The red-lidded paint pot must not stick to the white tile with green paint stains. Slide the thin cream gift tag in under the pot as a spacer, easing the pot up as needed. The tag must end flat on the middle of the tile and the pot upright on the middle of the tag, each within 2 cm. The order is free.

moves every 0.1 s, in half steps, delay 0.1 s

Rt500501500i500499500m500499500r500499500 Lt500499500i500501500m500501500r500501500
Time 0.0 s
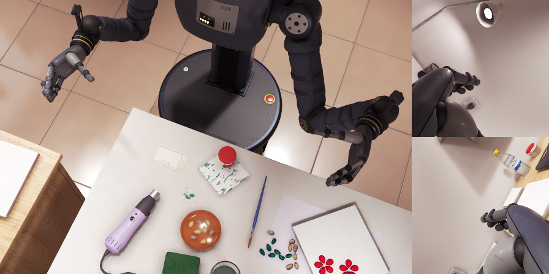C567 R416789411535483408407505463096t515488623i521606624m504606625r487607622l472604602e446859509 L576765354403485481480501598096t515512623i521394624m504394625r487393622l472396602e591844416

R506508490506496507500t500509501i500491501m500491500r500491500l500493504 L491510505500502494500t500491501i500509501m500509500r500509500l500507504
R514520475515492517500t500512501i500487501m500488500r500488500l500491505 L479524512500506484500t500488501i500513501m500512500r500512500l500509505
R522526469522488525500t500508501i500494501m500488500r500488500l501491504 L471534516498510478500t500492501i500506501m500512500r500512500l501509504
R532526472524486526500t500506500i500495500m500495500r500495500l501496502 L468540517497510476500t500494500i500505500m500505500r500505500l501504502
R537522477526488526500t500502500i500499500m500501500r500497500l500497501 L468540519497510476500t500498500i500501500m500499500r500504500l500503501
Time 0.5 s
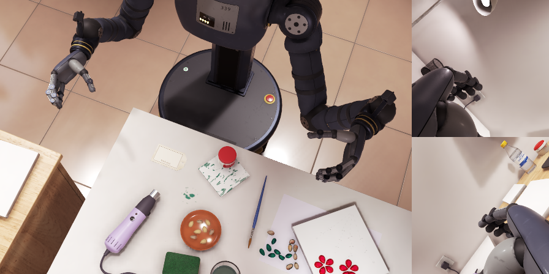C567 R420794406543499410410498457080t515499624i521595626m504593625r488593622l472594607e440857510 L571771357401497486486504599080t515501624i521405626m504407625r488406622l472406607e592845418

R538522479526488526500t500506501i500497500m500501500 L468540519499512475500t500494501i500503500m500499500r500502500
R540520478524486526500t500502500i500498500m500497500l500499500 L468540517499512475500t500498500i500502500m500503500l500501500
R542522478524486526500t500504500i500499500m500498500 L468540517499510475500t500496500i500501500m500502500
R542522480524488526500t500507500i500497500m500498500 L466540518499510475500t500493500i500503500m500502500
R543522484524488526500t500499500i500501500 L468540517497510476500t500501500i500499500
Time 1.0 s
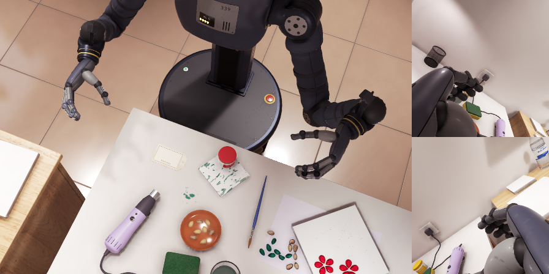C567 R431801400549531419417488445072t515505625i521591626m504592625r488592622l472593608e427852507 L562782363402519495497508600072t515495625i521409626m504408625r488409622l472407608e595848423

R546520485524486526500i500500499m500499500 L468540517497510476500i500500499m500501500e505504511
R548522486524486526500i500501500 L468540517499510475500i500499500e505504509
R549524488524486526500 L465540516499510475500
R549524490524486526500 L468540517499510473500
R547524491524488526500 L468540517497512476500
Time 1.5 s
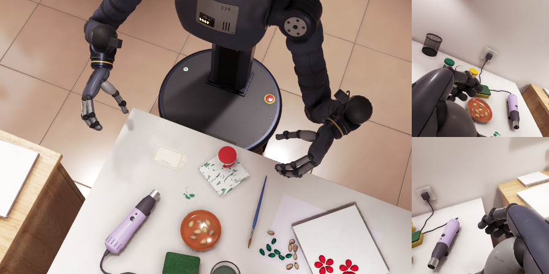C567 R443809397547559435428483433073t515504625i521591626m504591625r488592622l472593607e418846496 L553794368409541503508509599073t515496625i521409626m504409625r488409622l472407607e597849427

R545526491524488526500 L468540517497512476500
R545526491526486526500 L465542516499510475500
R545528489526486526500 L465542516499510475500
R542530488524486525500 L465542516497510476500
R542532486524486525500 L468540517497510476500
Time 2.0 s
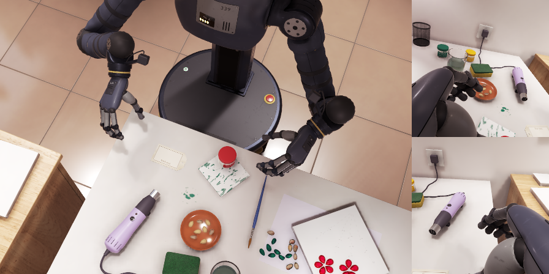C567 R455817395537582456441485421073t515504625i521591626m504591625r488592622l472593607e415840480 L545806373421561511520508598073t515496625i521409626m504409625r488409622l472407607e600849429

R539532485524486526500 L468540517499510475500
R539534483524488526500 L465542516499510475500
R539536483524488526500 L465544514497510476500e501498498
R537536485524486526500 L467544516497510476500e499498496
R535538486524486526500 L467542516499510475500e500496492
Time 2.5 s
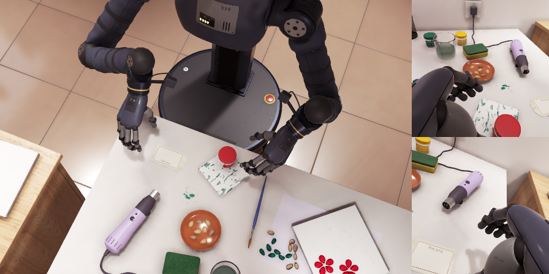C567 R465827391519596480454491412073t515504625i521591626m504591625r488592622l472593607e419835465 L536818377438577516530504595073t515496625i521409626m504409625r488409622l472407607e603848430

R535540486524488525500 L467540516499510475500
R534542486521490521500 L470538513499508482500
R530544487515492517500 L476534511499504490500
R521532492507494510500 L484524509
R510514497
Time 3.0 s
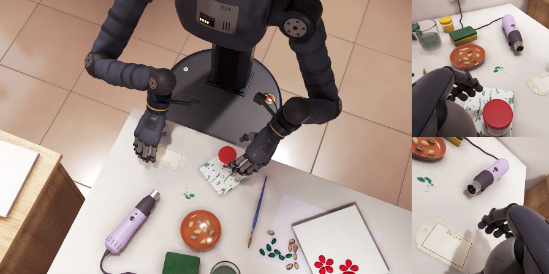C567 R473838388501600500463500407073t515504625i521591626m504591625r488592622l472593607e426831454 L529829381453586519537499593073t515496625i521409626m504409625r488409622l472407607e602848429

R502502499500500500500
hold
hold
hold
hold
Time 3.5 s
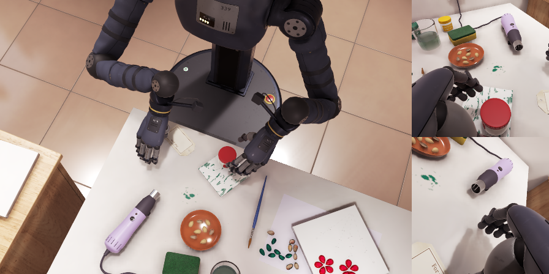C567 R473839388500600500464500407073t515504625i521591626m504591625r488592622l472593607e426831454 L529829381453586519537500593073t515496625i521409626m504409625r488409622l472407607e602848430

R509500510500514500500e508498492 L498508499
R521502521500526500500e504478476 L497516497
R528502525500532500500e468420453 L493522498
R524502526500534500500e454376440 L490524501
R518504526502534499500e469370442 L487524504
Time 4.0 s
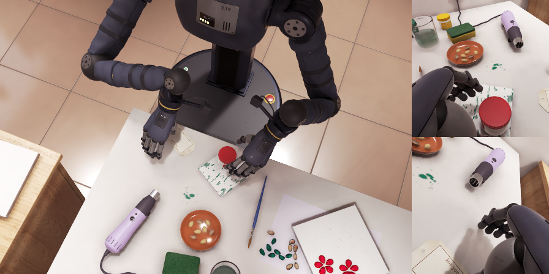C567 R478840392500600499447499415073t515504625i521591626m504591625r488592622l472593607e425824448 L528833381452586519537500593073t515496625i521409626m504409625r488409622l472407607e602849431

R518504528502534499500e494382448 L489522505
R520504528502534499500e514398453 L489520505
R522506527502532499500e524418460 L491518505
R522516525502522499500e527450472 L491516505
R519528522e518472482 L492514502
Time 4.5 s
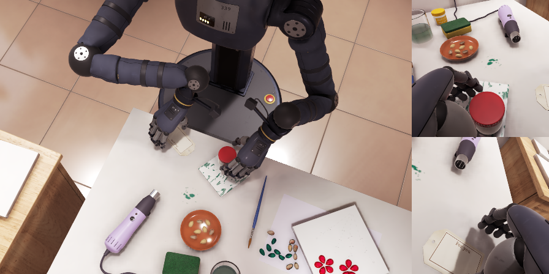C567 R483841399500600500425500434073t515504625i521591626m504591625r488592622l472593607e423796435 L525839382453586519537500593073t515496625i521409626m504409625r488409622l472407607e601851436

R511532516e508486492 L492512502
R504526505e505494496 L494510502
R501516502e502498499
hold
hold
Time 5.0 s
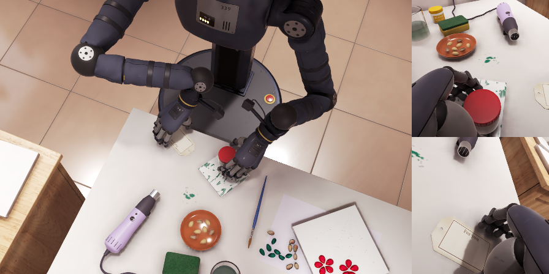C567 R485847402500600500423500436072t515504625i521591626m504591625r488592622l472593607e426791433 L524841382452586519537500593073t515496625i521409626m504409625r488409622l472407607e600852438

Rt500499500
Rt500503500i500497500m500495501r500496500l500491502 Lt500497500i500503500m500504500r500504500l500509502
Rt500511500i500489500m500488501r500488500l500483502 Lt500490500i500511500m500512500r500512500l500517502
Rr500488500l500484501 Lt500490500i500511500m500512500r500512500l500516501
Rt500511500i500489500m500488500r500488500l500496500 Lt500490500i500511500m500512500r500512500l500504500
Rt500510500i500490500m500488500r500495500l500497500 Lt500491500i500510500m500505500r500505500l500503500
